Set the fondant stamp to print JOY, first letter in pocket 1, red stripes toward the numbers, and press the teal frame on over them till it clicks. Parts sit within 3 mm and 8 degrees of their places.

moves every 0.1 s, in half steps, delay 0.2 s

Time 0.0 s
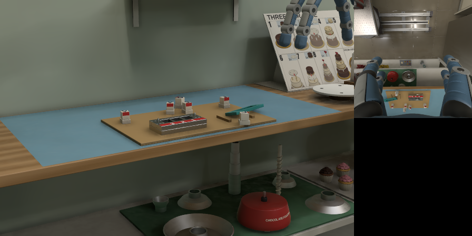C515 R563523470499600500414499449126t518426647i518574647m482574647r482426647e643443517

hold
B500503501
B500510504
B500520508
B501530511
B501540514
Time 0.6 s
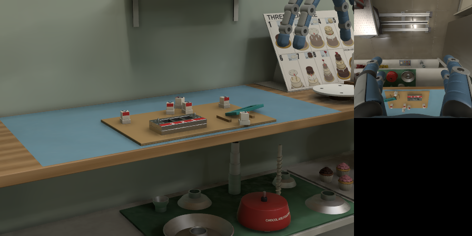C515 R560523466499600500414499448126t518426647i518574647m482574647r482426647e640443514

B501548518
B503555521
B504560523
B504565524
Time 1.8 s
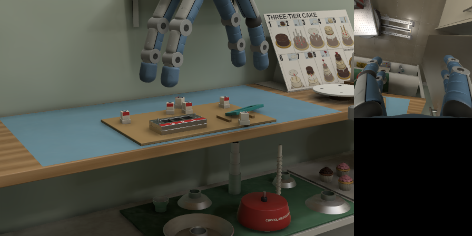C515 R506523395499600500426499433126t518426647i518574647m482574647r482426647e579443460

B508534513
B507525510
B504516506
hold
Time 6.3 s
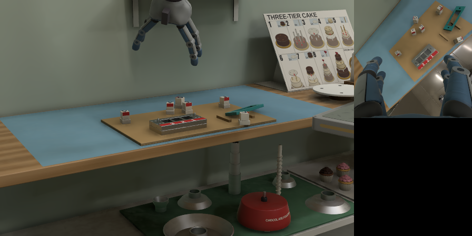C515 R498538566490586551597519488126t518426647i518574647m482574647r482426647e569417516

R569498547505472479500
R548498530504480485500
R529500518501488492500
R513498508
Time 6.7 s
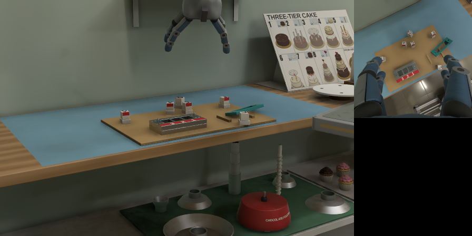C515 R514538580491585552599503512126t518426647i518574647m482574647r482426647e577414520

R504500501500500498500
hold
hold
hold
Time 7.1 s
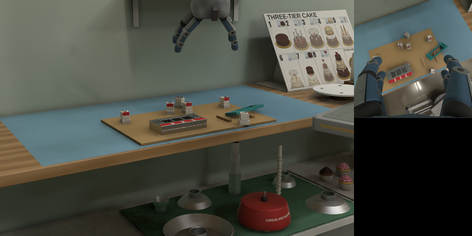C515 R517537581491585552599500516126t518426647i518574647m482574647r482426647e578414520

R500504500t500503500i500497500m500497500r500503500
R502506500502500500500t500507500i500493500m500493500r500507500
R508510501t500510500i500490500m500490500r500510500
R512514500t500511500i500489500m500489500r500511500
R514518502500502498500t500509500i500490500m500490500r500510500
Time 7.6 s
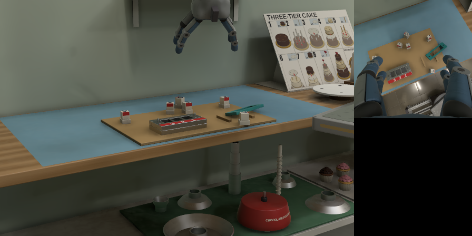C515 R517538581492585552599500516125t518429647i518570647m482570647r482430647e578414520

R514520502t500507500i500489500m500489500r500511500
R516520502502502500500t500505500i500489500m500489500r500511500
R516520502502502500500t500505500i500489500m500489500r500511500
R516522502500504500500t500506500i500489500m500489500r500511500
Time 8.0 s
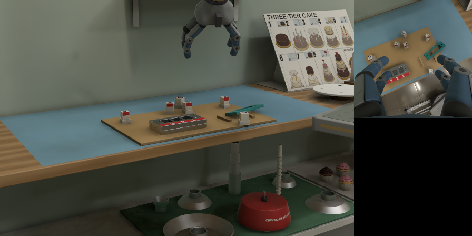C515 R521542581493585553599499515097t518442647i518556647m482556647r482444647e576415521

R517522504t500507500i500489500m500489500r500511500
R516522502t500508500i500489500m500489500r500511500
R516522502500502498500t500509500i500489500m500489500r500511500
R516520502t500509500i500488500m500488500r500512500
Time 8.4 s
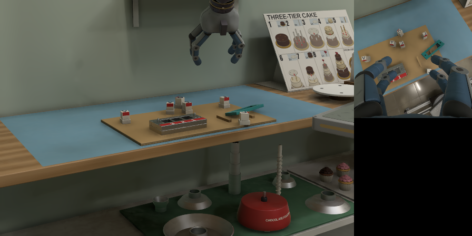C515 R524547582494584553599499513077t518450647i518543647m482543647r482457647e574416523

R516520502500502500500t500509500i500490500m500490500r500510500
R516520502498502500500t500509500i500495500m500495500r500505500
R516522502498504500500t500509500i500496500m500496500r500504500
R516522502
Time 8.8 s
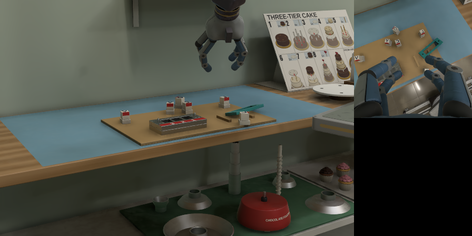C515 R527551582495585553599499512057t518459647i518532647m482532647r482468647e573417525

R516522502500502500500t500506500
R516520502498502500500t500503499i500495499m500496499r500505499
R516520502498504500500t500510497i500486496m500486496r500514496
R517520504498504500500t500502500i500501500m500500499r500499500
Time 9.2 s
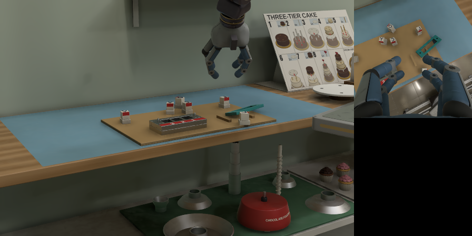C515 R531556583496585552600499510043t518469647i518528647m482528647r482472647e571419528

R517522504m500503501
R516522502498502500500i500508502r500492502
R516522500496504501500m500504501
R516520502496504501500i500501500r500499500
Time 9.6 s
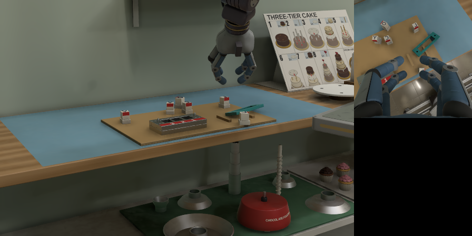C515 R535561583497586551600499508038t518472647i518526647m482525646r482474647e569421531

R517522504498504500500
R516526502
R516532502498502500500
R518536502
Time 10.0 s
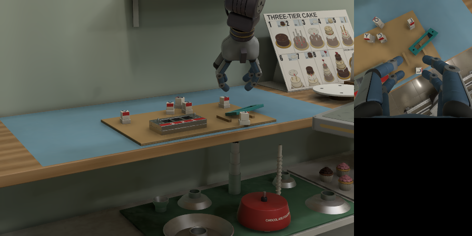C515 R538565584498587550600500505040t518472647i518528647m482528647r482472647e568423534

R517536504
R512528500
R508518501
R504508499
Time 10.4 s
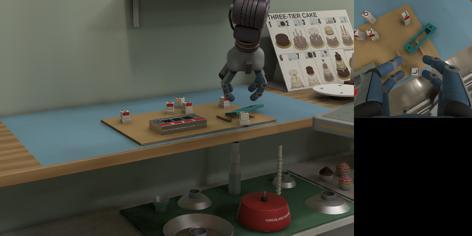C515 R542573584498587549600500504040t518472647i518528647m482528647r482472647e563428539

hold
R500500500
hold
hold
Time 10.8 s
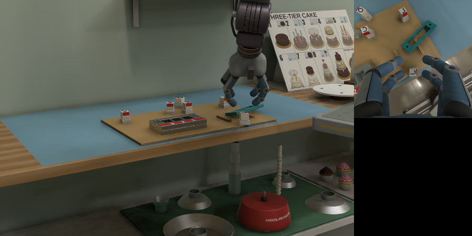C515 R543575584498587549600500504040t518472647i518528647m482528647r482472647e562429540

R500504500t500502500i500498500m500498500r500502500
R500512500t500501500m500499500
R500522502t500505499i500493499m500493499r500507499
R500528502500498502500t500502500i500498500m500499500r500502500
R500530500i500498500m500498500r500502500
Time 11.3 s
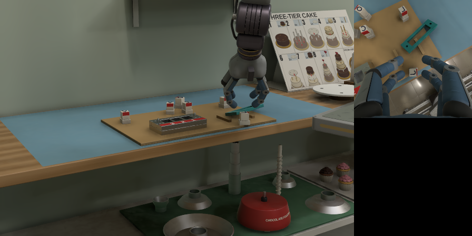C515 R543576584498587549600500504037t518473647i518526647m482527647r482474647e562430541

R500526498t500505499i500493498m500494498r500507498
R498518500t500503500i500497500m500497500r500503500
R500510500t500505500i500496500m500496500r500504500
Rt500504501i500497501m500498501r500503501
